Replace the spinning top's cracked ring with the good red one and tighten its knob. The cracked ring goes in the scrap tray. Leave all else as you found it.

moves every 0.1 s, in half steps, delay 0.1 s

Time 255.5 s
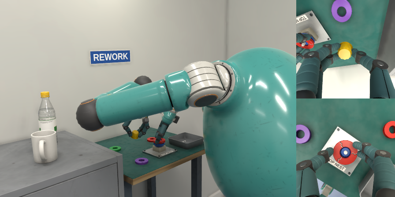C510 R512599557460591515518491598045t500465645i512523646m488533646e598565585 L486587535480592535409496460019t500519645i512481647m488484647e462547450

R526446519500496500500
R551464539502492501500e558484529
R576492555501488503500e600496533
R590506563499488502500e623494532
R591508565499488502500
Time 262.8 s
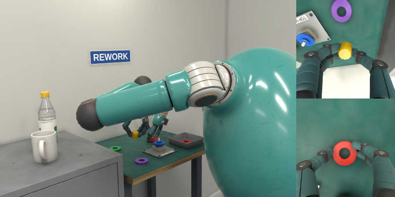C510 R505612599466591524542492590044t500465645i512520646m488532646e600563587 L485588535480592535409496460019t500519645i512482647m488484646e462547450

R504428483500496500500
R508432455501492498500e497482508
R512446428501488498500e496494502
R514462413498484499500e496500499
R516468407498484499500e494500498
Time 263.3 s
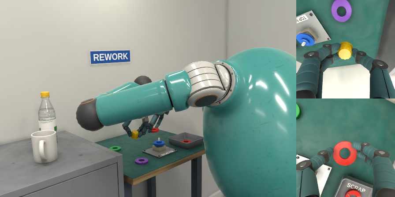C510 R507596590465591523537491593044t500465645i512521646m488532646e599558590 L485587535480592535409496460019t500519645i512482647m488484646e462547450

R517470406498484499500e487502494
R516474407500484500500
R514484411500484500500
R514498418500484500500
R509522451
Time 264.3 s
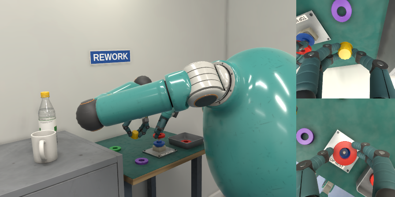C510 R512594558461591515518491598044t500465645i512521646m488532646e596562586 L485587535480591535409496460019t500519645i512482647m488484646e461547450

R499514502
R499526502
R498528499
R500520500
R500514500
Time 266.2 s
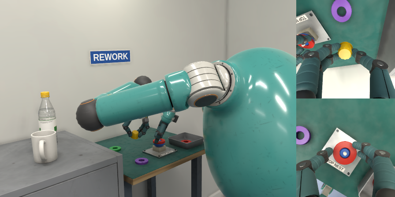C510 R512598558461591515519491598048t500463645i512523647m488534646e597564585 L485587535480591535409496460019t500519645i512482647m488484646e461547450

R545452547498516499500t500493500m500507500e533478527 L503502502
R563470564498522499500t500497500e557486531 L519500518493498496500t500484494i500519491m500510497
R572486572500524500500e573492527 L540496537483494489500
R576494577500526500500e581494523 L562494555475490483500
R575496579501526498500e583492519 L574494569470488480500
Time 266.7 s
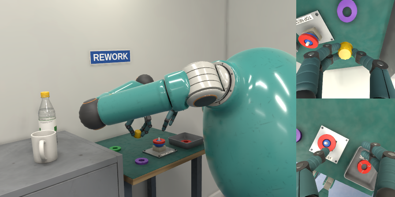C510 R524587571463591520532492594069t500456645i512542647m488542646e608559592 L490587539483594530409497458019t500519645i512482647m488484647e463547458

R574498576501526498500e582490514 L581496573467488478500
R572496572500524500500 L580500568467488481500e564480620
R559496559500520500500 L558518546477492487500e547480577
R543498543502514501500 L529530524488496492500e526494537
R521498523502508501500 L508522510
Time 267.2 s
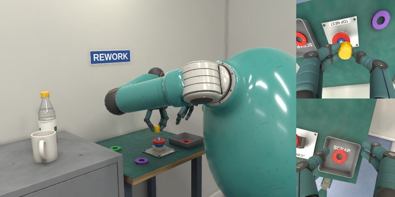C510 R544586591469591528553492585069t500456645i512542647m488542646e630557595 L510588555498600502414500449019t500519645i512482647m488484647e477544489

hold
hold
L500500500500498500500
hold
hold
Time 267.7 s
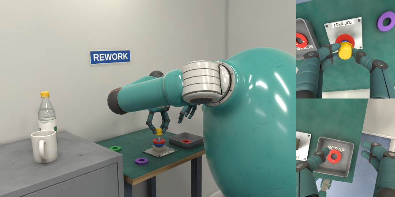C510 R547586594470591530556492583069t500456645i512542647m488542646e633556595 L511591556500600500415500448019t500519645i512482647m488484647e478544490

L500514500500486500500
L500528500500472500500
L500530500500478500500
L499520502500490500500
L500516500
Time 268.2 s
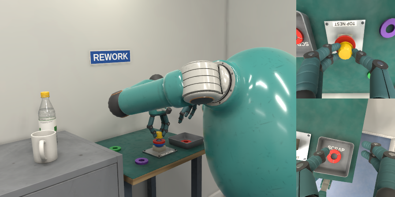C510 R547586594470591530556492583069t500456645i512542647m488542646e633556595 L511596556500600500422500437019t500519645i512482647m488484647e479547490

L500514500
L500508500
hold
hold
L498506499499512502500
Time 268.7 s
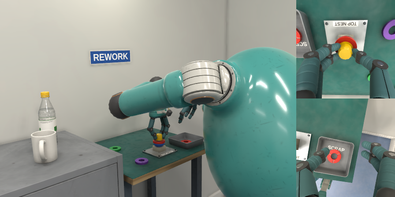C510 R547586594470591530556492583069t500456645i512542647m488542646e633556595 L511598557500600500423500436019t500519645i512482647m488484646e479548490

L498506499499526502500
L498506499499544502500
L498506499499560502500
L498506499499582502500
L498506499499602502500
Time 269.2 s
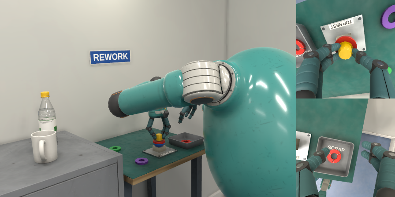C510 R547586594470591530556492583069t500456645i512542647m488542646e633556595 L511598557500600501408500462019t500519645i512481647m488484646e479546490

L498506499499610502500
L498506499499610502500
L498506499501610503500
L498506499501610503500
L498506499501612503500
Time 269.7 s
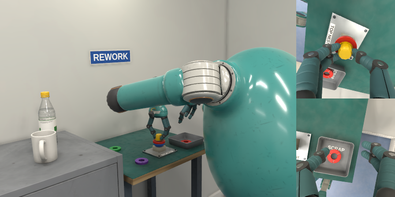C510 R547586594470591530556492583069t500456645i512542647m488542646e633556595 L511598557501600500417500555019t500519646i512481647m488484646e478542490

L496506499501612503500
L496506499501612503500
L496506499502610501500
L496506499502610501500
L497506501502610501500
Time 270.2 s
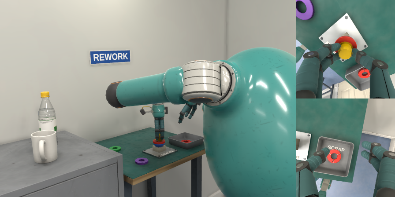C510 R547586594470591530556492583069t500456645i512542647m488542646e633556595 L511598556501600500504500600020t500520646i512482647m488484646e477538491

L497506501502610501500
L497506501502610501500
L497506501502612501500t500483493m500509498
L497506501502612501500
L497506501503612499500
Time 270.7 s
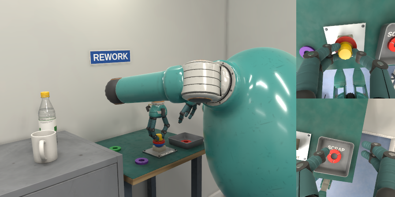C510 R547586594470591530556492583069t500456645i512542647m488542646e633556595 L511598556500600499587500549019t500520646i512482647m488484646e477535491

L499506502503610499500
L499506502502610501500
L499506502500612500500
L499506502500612500500
L500506500501610498500
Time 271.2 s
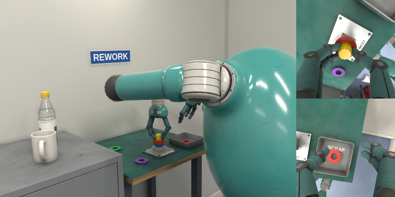C510 R547586594470591530556492583069t500456645i512542647m488542646e633556595 L511598556499600500587501451019t500519645i512483646m488484646e476532491

L500506500501612498500
L500506500500612500500
L500506500500610500500
L500506500500604500500
L500506500498566499500
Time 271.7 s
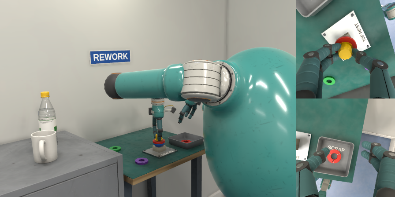C510 R547586594470591530556492583069t500456645i512542647m488542646e633556595 L511598557499600500504500400019t500519645i512483646m488484646e476531491

L500506500498526499500i500517493
hold
L501506498
Lt500487495i500513495m500507498
L500502500498498499500t500496499i500504499m500502500
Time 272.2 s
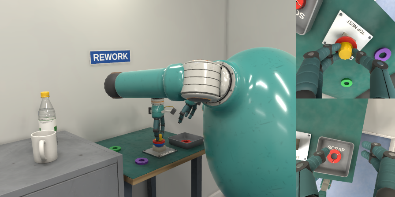C510 R547586594470591530556492583069t500456645i512542647m488542646e633556595 L511598557500600500475500403019t500519645i512483646m488484646e476530491

L498498499498494499500t500501500i500499500m500499500
L500498500500486500500t500502500i500498500m500498500
L499500502500472500500t500503500i500497500m500496500
L502500501500442500500t500504500i500496500m500496500
L503500499500412500500t500506500i500493500m500492500
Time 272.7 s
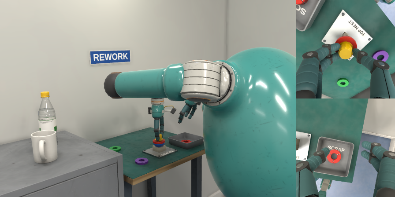C510 R547586594470591530556492583069t500456645i512542647m488542646e633556595 L510597557500600500487500401024t500523646i512480646m488482647e476530491

L503500499498398499500t500504500i500495500
L500500500498394499500t500502500
L500500500500394500500
L500500500500394500500
L502500501500394500500
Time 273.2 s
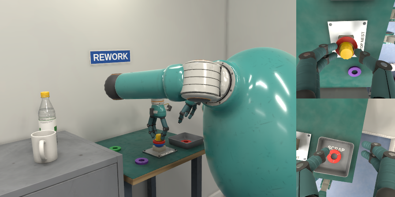C510 R547586594470591530556492583069t500456645i512542647m488542646e633556595 L511597557500600500570500429036t500528646i512474646m488474647e476531491

L502502501500394500500
L499502502500394500500
L499500502498394499500
L500500500498394499500
L500500500500394500500
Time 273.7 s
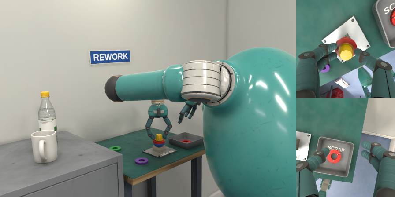C510 R547586594470591530556492583069t500456645i512542647m488542646e633556595 L511597557500600500598500519036t500528646i512474646m488474647e477533491

L500500500500394500500e501516498
L499500502500394500500
L499502502500392500500
L500500500500394500500
L500500500500394500500
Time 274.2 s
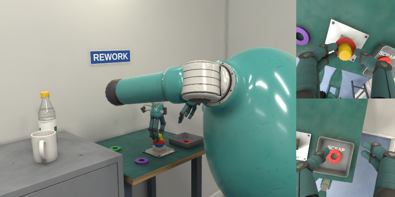C510 R547586594470591530556492583069t500456645i512542647m488542646e633556595 L511597557500600500537500593036t500528646i512474646m488474647e477536491

L498500499500394500500
L498500499498394499500
L498502499498394499500
L500500500500394500500
L500500500500394500500
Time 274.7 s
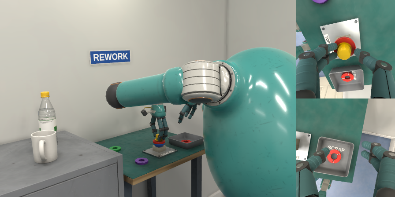C510 R547586594470591530556492583069t500456645i512542647m488542646e633556595 L511597557500600500443500582036t500528646i512474646m488474647e477539491

L499500497500394500500
L499500497500394500500
L500500500500394500500
L501502498499394497500
L501500498499394497500
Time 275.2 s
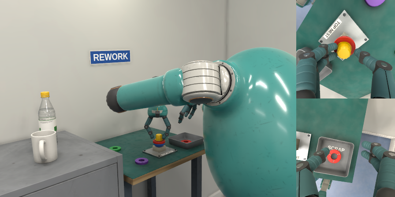C510 R547586594470591530556492583069t500456645i512542647m488542646e633556595 L510597557499600500400499497036t500528646i512474646m488474647e478543490

L501500498500402500500
L500500500500438500500
L500500500500478500500
hold
hold
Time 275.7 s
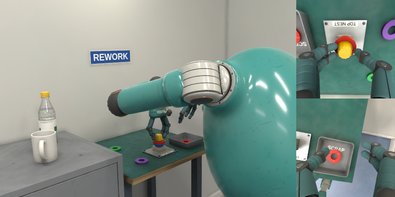C510 R547586594470591530556492583069t500456645i512542647m488542646e633556595 L511597556500600500424500435036t500528646i512474646m488474647e478546490

L500500500500504500500t500495500i500504500m500504500
L500500500500508500500t500494500i500505500m500505500
L498500499500512500500t500494500m500505500
L500500500500516500500t500494500i500505500m500505500
L500500500500530500500t500494500i500505500m500505500
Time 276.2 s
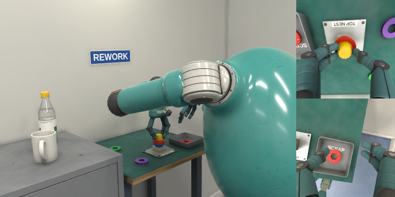C510 R547586594470591530556492583069t500456645i512542647m488542646e633556595 L511597556500600500420500440027t500522646i512478646m488478647e478545490

L500500500500550500500t500497500i500499500m500505500
L499502502500576500500t500497499i500501500m500501500
L499502502500598500500t500491497i500507498m500505498
L500502500501610503500t500487494i500512496m500509496
L500500500502612501500i500512496
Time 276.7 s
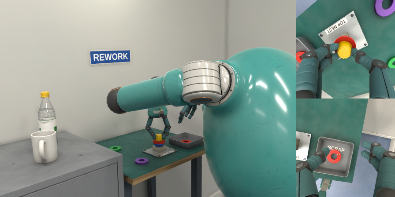C510 R547586594470591530556492583069t500456645i512542647m488542646e633556595 L511597557500600500400500492021t500518646i512478647m488481647e478543490

L500500500500610500500t500488495i500512496m500509497
L499500502500610500500
L499500502502612501500m500508498
L499500502502610501500
L500500500502610501500
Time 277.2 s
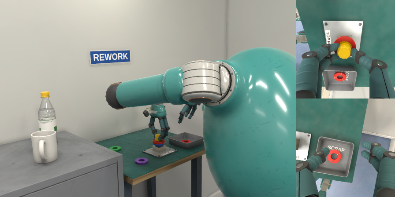C510 R547586594470591530556492583069t500456645i512542647m488542646e633556595 L511597557500600500443500582019t500517645i512479647m488482646e477539490

L502502501501612503500
L502502501501612503500t500487495i500513496m500509497
L500502500500610500500t500486495i500514496m500510497
L500500500500612500500t500484494i500516495m500511497
L500502500502612501500t500483493m500512496
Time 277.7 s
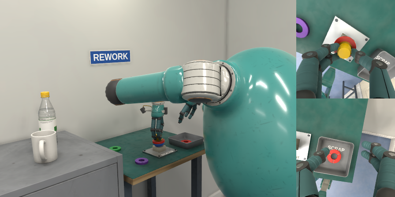C510 R547586594470591530556492583069t500456645i512542647m488542646e633556595 L511598557500600500541500591019t500517645i512480647m488483646e477536491

L500502500502612501500t500486494i500514495m500510497
L500502500500610500500t500484494i500515495m500511497
L500502500500612500500t500483493i500516494m500511496
L498502499500612500500
L498502499500610500500
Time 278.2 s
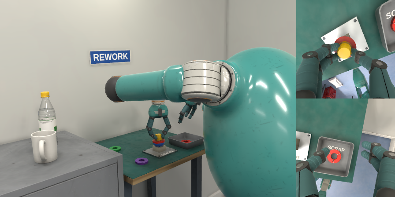C510 R547586594470591530556492583069t500456645i512542647m488542646e633556595 L511598557500600500599500511019t500517645i512480647m488483646e477533491

L498502499500610500500
L499500502502610501500
L499500502503612499500
L500502500500612500500
L498502499500612500500
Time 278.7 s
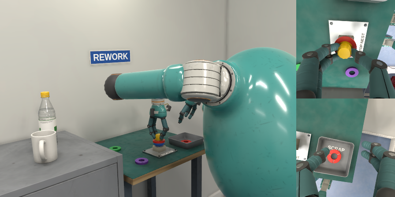C510 R547586594470591530556492583069t500456645i512542647m488542646e633556595 L511598556500600500560500420018t500517645i512480647m488483646e476531491

L499500502500612500500
L499500502502604501500
L500500500502566501500
L500500500500524500500t500488496i500512496m500507498
hold
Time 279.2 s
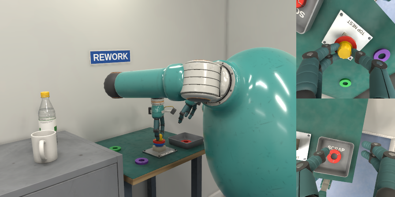C510 R547586594470591530556492583069t500456645i512542647m488542646e633556595 L511598556500600500475500403018t500517645i512480647m488483646e476530491

hold
L500500500500498500500t500491497i500509497m500505498
L498500499500494500500t500497499i500503499m500502499
L500500500500486500500t500501500i500499500m500499500
L500500500500472500500t500502500i500498500m500498500
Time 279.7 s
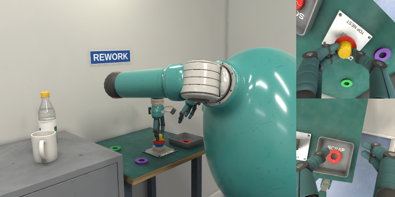C510 R547586594470591530556492583069t500456645i512542647m488542646e633556595 L511598556500600500475500403020t500518646i512479647m488482646e476530491

L500500500500440500500t500503500i500497500m500497500
L501500498500410500500t500504500i500496500m500496500
L503500499500398500500t500508499i500495500m500494500
L502500501498394499500t500506499i500498500
L502500501498394499500t500503500i500499500
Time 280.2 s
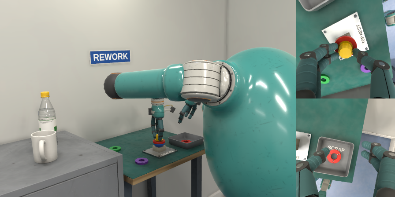C510 R547586594470591530556492583069t500456645i512542647m488542646e633556595 L511598556500600500536500407031t500524646i512475647m488478646e476531491

L502500501500394500500m500498500
L502500501500394500500
L500500500500394500500
L499500502500392500500
L499500502500394500500
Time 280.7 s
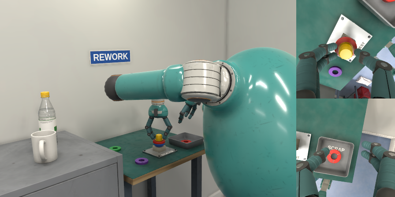C510 R547586594470591530556492583069t500456645i512542647m488542646e633556595 L511598557500600500598500479036t500527646i512474647m488474646e476532491

L500500500500394500500
L500500500500394500500
L499500502498394499500
L499500502498394499500e503516499
L500500500500394500500
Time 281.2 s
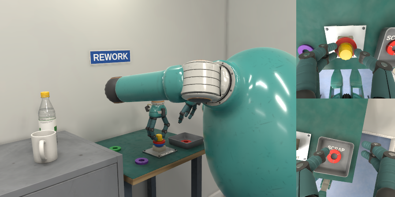C510 R547586594470591530556492583069t500456645i512542647m488542646e633556595 L511598557500600500571500570036t500527646i512474647m488474646e477534491

L500500500500394500500
L499498502500394500500
L497502501500394500500
L498502499500394500500
L501500498498394499500
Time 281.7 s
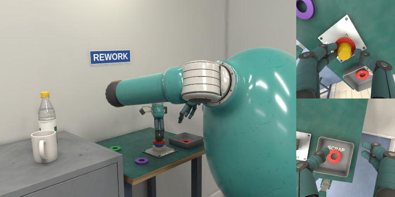C510 R547586594470591530556492583069t500456645i512542647m488542646e633556595 L511598557500600500480500598036t500527646i512474647m488474646e477538491

L500498500498394499500
L498500499500392500500
L498500499500394500500
L498500499500394500500
L500500500500394500500
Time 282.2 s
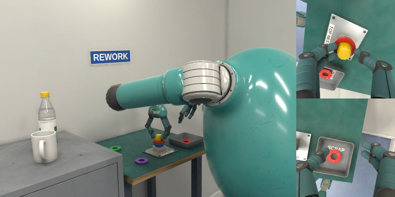C510 R547586594470591530556492583069t500456645i512542647m488542646e633556595 L510598557500600500407500537036t500527646i512474647m488474646e477541490

L501500498500394500500
L501500498499394497500
L501500498499400497500
L501502498500436500500
L500500500
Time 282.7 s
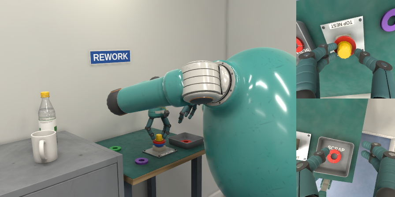C510 R547586594470591530556492583069t500456645i512542647m488542646e633556595 L511598556500600500418500443036t500527646i512474647m488474646e478545490

hold
L500500500500500500500
L500500500
Lt500496500i500505500m500504500
L500500500500504500500t500495500
L500500500500508500500t500495500i500505500m500504500
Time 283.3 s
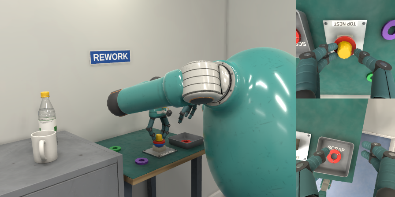C510 R547586594470591530556492583069t500456645i512542647m488542646e633556595 L511598556500600500423500436032t500525646i512476647m488476646e478545490

L500500500500512500500t500495500i500505500m500504500
L500500500500516500500t500495500i500506500m500504500
L500500500500530500500t500495500i500501500m500504500
L500500500500550500500t500500499m500504500
L499500502500576500500t500496499i500505499m500501500
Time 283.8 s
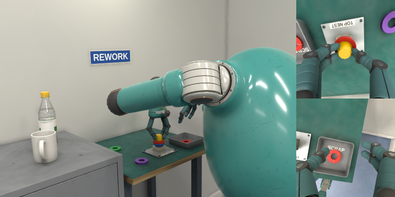C510 R547586594470591530556492583069t500456645i512542647m488542646e633556595 L511598556500600500412500452022t500520646i512479647m488481647e478545490

L499500502499598502500t500491497i500510497m500505498
L500500500501610503500t500486495i500513496m500507497
L502500501502610501500t500488495m500508497
L500500500500610500500
L499500502500612500500i500513496
